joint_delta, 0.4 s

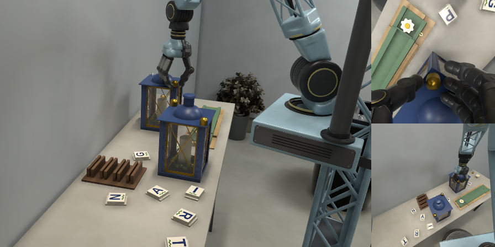R joints -30 25 -42 118 24 45 -78, 610 -50 235, 0 0 -100, 63 78 0, 34, tips 0 -29 176, 30 27 177, 0 28 178, -30 25 178. Torso joints 580. Camera -131 1209 651, 44 -81 -38, -87 -50 7

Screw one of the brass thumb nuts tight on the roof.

R516495520500487496426501t500498500i500501501m500500500r500502501
